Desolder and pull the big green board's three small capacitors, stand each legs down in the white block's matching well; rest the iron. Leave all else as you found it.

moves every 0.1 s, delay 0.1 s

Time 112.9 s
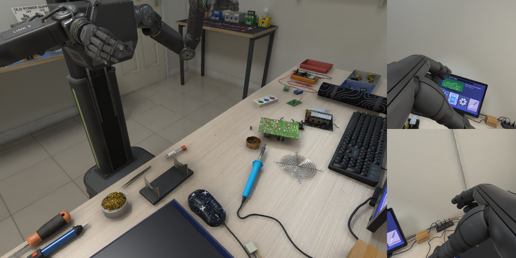C535 R460543387587548491504474404081t513490603i518589604m503590605r489590602l476588586e355550383 L525534495503534406410542512080t513510603i518411604m503411605r489410602l476412586e487593575

R557619528507483545500e574495497
R545621528503483547500e576490502
R529613522498484546500e574486507
R516597512494486541500e565484512 Le501500499
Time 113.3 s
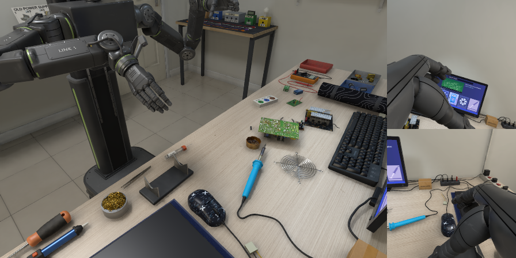C535 R479580395557581510530491405081t513490603i518589604m503590605r489590602l476588586e377549381 L526534495503534406410542512080t513510603i518411604m503411605r489410602l476412586e487593575

R505576503492490534500e553484513
R499553497492493525500e541488512
R497531496494496516500e527492509
Re514495505
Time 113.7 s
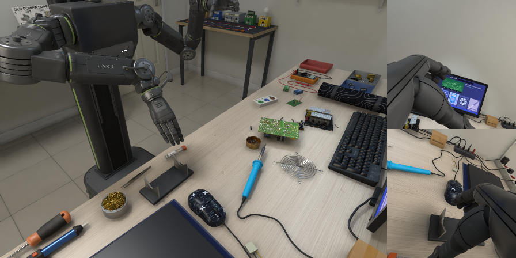C535 R482609398520598509544499410081t513490603i518589604m503590605r489590602l476588586e395545385 L526534495503534406410542512080t513510603i518411604m503411605r489410602l476412586e487594575

hold
hold
hold
hold
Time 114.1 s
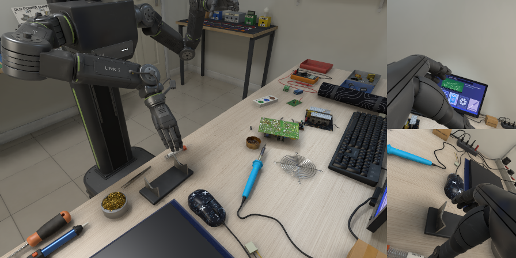C535 R481612397513599506545500411081t513490603i518589604m503590605r489590602l476588586e399544386 L526534495503534406410542512080t513510603i518411604m503411605r489410602l476412586e487593575

hold
hold
R498498500
hold
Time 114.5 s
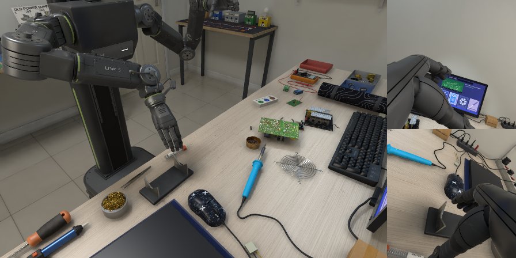C535 R481612397512599506545500411081t513490603i518589604m503590605r489590602l476588586e399544386 L526534495503534406410542512080t513510603i518411604m503411605r489410602l476412586e487593575

hold
hold
hold
Lm500503500
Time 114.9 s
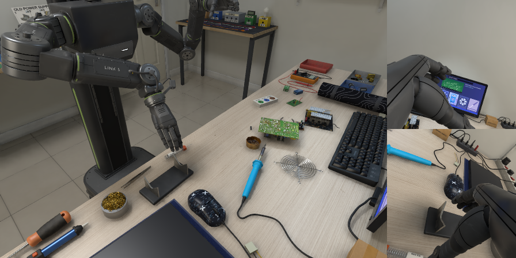C535 R481612397513599506545500411081t513490603i518589604m503590605r489590602l476588586e399543386 L526534495503534406410542512080t513510603i518411604m503411605r489410602l476412586e487593575

Li498500500m500520498r500513501l500504502
Li496500500m501543483r500537494l502524506
Li496500500m502547463r502553471l505549493
Li497500500m501530463r502541456l506550469
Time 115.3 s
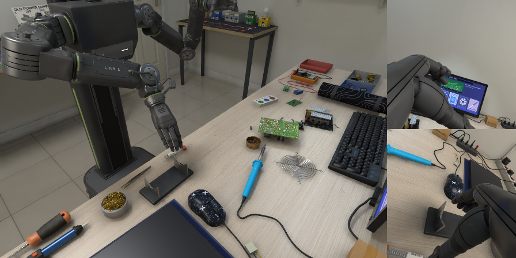C535 R481612397513599506545500411081t513490603i518589604m503590605r489590602l476588586e399543386 L526534495503534406410542512076t513510603i516411604m504432602r489425603l477419589e487593575

Lm501512476r502520463l504529462
Lr501504482l501507471
Lm500501495l500500488
Lr500500496
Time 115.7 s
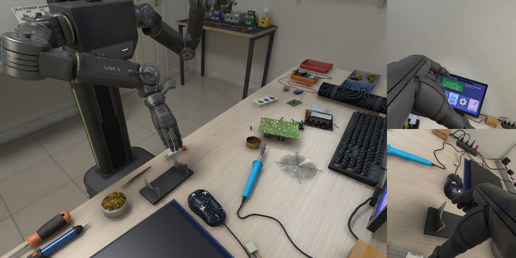C535 R481612397513599506545500411081t513490603i518589604m503590605r489590602l476588586e399543386 L526534495503534406410542512060t513511603i513411604m505464565r492467559l482467553e487593575

L499499499l500500498
L499501496500501500500
L499503490501502500500e506500494
L499506482502504501500e509501489
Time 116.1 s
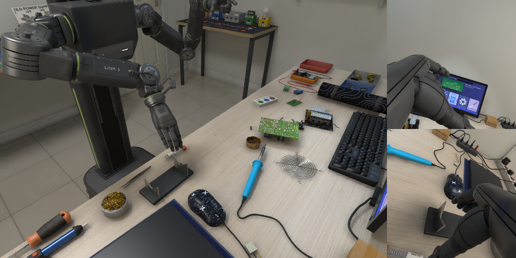C535 R481612397513599506545500411081t513490603i518589604m503590605r489590602l476588586e399543386 L526534495503534406410542512061t513511603i513411604m505463562r492467556l482467550e487593575

L499509473503506501500e512500484
L498512464504508502500e514499479
L495514456505510501500e516498474
L492517448507512500500e518497469
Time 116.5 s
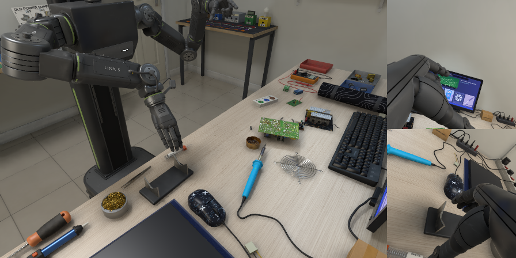C535 R481612397513599506545500411081t513490603i518589604m503590605r489590602l476588586e398544386 L526537486496538407410540520061t513511603i513411604m505463562r492467556l482467550e491593569

L487520439509514499500e521494465
L481523432512516498500
L474526427514517495500
L468529424517518493500e523483456
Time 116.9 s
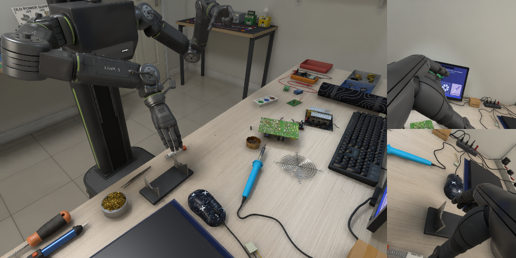C535 R481612397512599506545500411081t513490603i518589604m503590605r489590602l476588586e398544386 L523543469484545412414538535060t513511603i513411604m505463562r492467556l482467550e496592561

L462533423519518489500e523478454
L458538424521518486500e523472455
L456543429523518482500e522468454
L457548437525517479500e520463455
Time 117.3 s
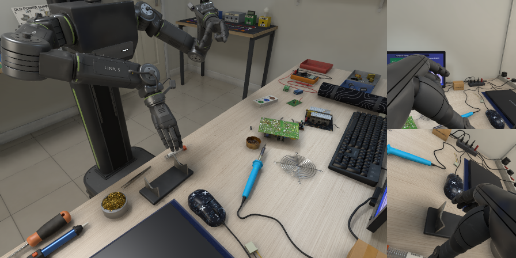C535 R481612397513599506545500411081t513490603i518589604m503590605r489590602l476588586e398544386 L512554445473563427427536558060t513511603i513411604m505463562r492467556l482467550e504586547

L462553446526516476500e518459457
L470557456527514472500e515456460
L482559467528512470500e513453464
L495559479528510467500e510452467
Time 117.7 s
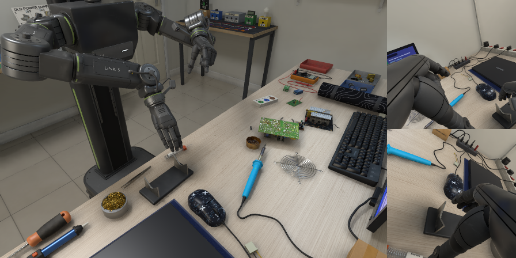C535 R481612397513599506545500411081t513490603i518589604m503590605r489590602l476588586e398544386 L500571427481586453447532579060t513511603i513411604m505463562r492467556l482467550e510574533

L510555489527508466500e507452471
L523549498526506465500e505450476
L535541506525504466500e502452478
L544532512523502467500e501454484
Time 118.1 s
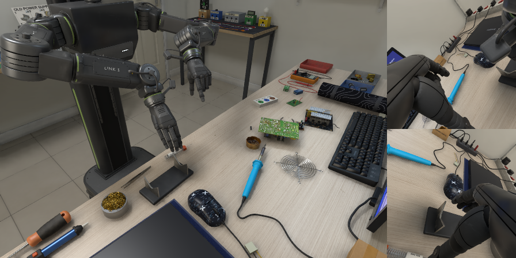C535 R481612397513599506545500411081t513490603i518589604m503590605r489590602l476588586e398544386 L502590422511598481466521592060t513511603i513411604m505463562r492467556l482467550e513559523

L550523517521501469500e498458485
L551514519519499472500e497461488
L549506520517499475500e497468492
L545501520514498478500e496471492
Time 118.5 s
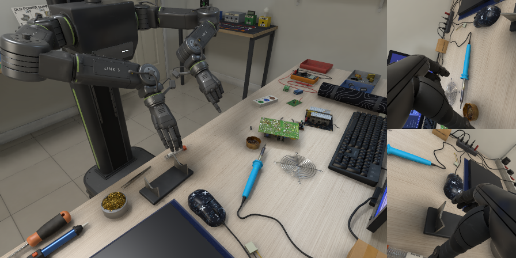C535 R481612397513599506545500411081t513490603i518589604m503590605r489590602l476588586e398544386 L517599427543590504473509596060t513511603i513411604m505463562r492467556l482467550e513546519

L538498518511498482500e497478496
L529496514508498486500e497484495
L519496509506499491500e498490497
L510497505
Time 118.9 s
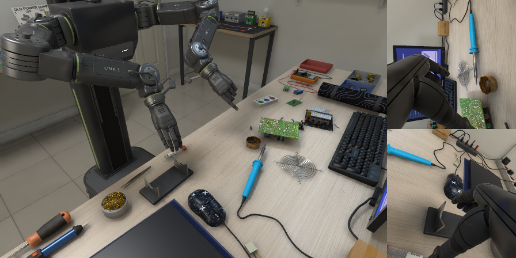C535 R481612397513599506545500411081t513490603i518589604m503590605r489590602l476588586e398544386 L531599433561577516472502596060t513511603i513411604m505463562r492467556l482467550e512538518

hold
hold
hold
hold
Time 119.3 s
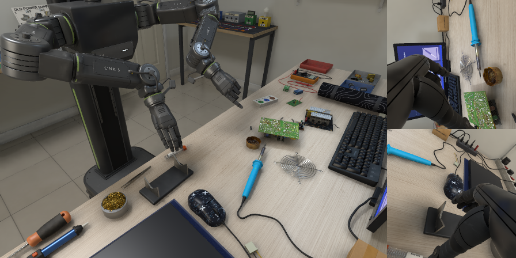C535 R481612397513599506545500411081t513490603i518589604m503590605r489590602l476588586e398543386 L534598434564574519472500596060t513511603i513411604m505463562r492467556l482467550e512536517

hold
hold
L498499502
hold
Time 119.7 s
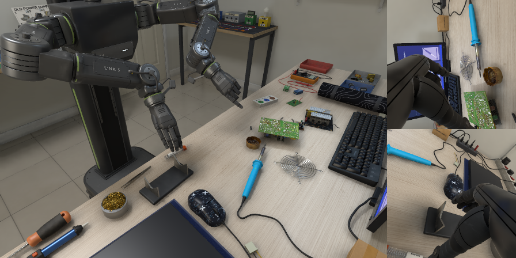C535 R481612397513599506545500411081t513490603i518589604m503590605r489590602l476588586e398543386 L534598434564574519472500596060t513511603i513411604m505463562r492467556l482467550e512536517

hold
hold
hold
B501498502
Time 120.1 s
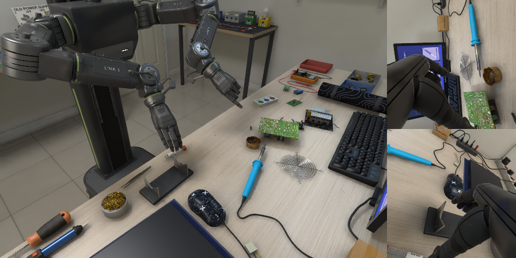C535 R481612397513599506545500411081t513490603i518589604m503590605r489590602l476588586e398543386 L534598434564574519472500596060t513511603i513411604m505463562r492467556l482467550e512536517

B505492508
B510484517
L499500498 B516475527
B521468536
